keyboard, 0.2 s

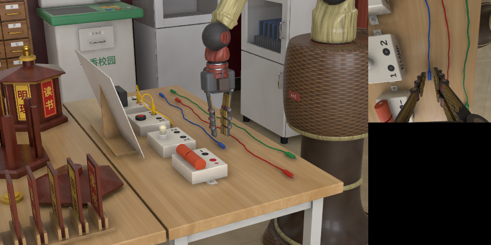R 90 575 1493, 2 100 -7, 93 0 36, 22. Camera 1407, -1 35 94, 100 3 0

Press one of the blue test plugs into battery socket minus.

> d1 f6
